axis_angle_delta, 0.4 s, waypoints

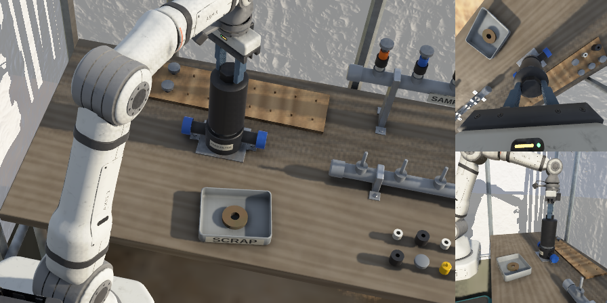R 544 -181 233, -1 -1 -100, 56 83 -1, 40. Camera -530 -320 1354, 61 7 -79, 19 -98 6

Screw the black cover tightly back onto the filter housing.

position: -0.1 0.0 -0.6; gripper: 0.1
